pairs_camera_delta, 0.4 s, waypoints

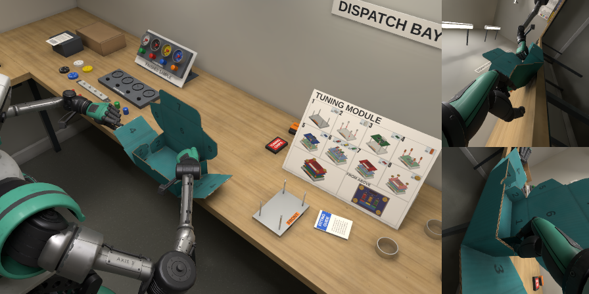R -92 79 1335, 34 37 86, -50 -70 50, 0, tips 15 43 124, 16 55 126, 7 45 63, -10 43 56, -22 42 51. L -390 -73 1495, 72 53 46, -58 8 81, 28, tips 15 -17 124, 15 -77 125, 6 -43 74, -10 -41 66, -21 -39 59. Base. Camera 1886, 0 -73 -68

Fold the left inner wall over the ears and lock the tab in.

R: position x=+0 y=+4 z=+4 rotation rx=-0.5 ry=-0.4 rz=+0.3 grip=+1 thumb thumb_x=+11 thumb_y=+32 thumb_z=-17 index index_x=+8 index_y=-36 index_z=-21 ring ring_x=+0 ring_y=-1 ring_z=+1 little little_x=+0 little_y=+0 little_z=+0 | L: position x=+31 y=+2 z=-34 rotation rx=-6.6 ry=+3.8 rz=-1.2 grip=-1 thumb thumb_x=+0 thumb_y=+1 thumb_z=+0 index index_x=-1 index_y=+0 index_z=+0 middle middle_x=+0 middle_y=+0 middle_z=+0 ring ring_x=+0 ring_y=+0 ring_z=+0 little little_x=+0 little_y=+1 little_z=+0
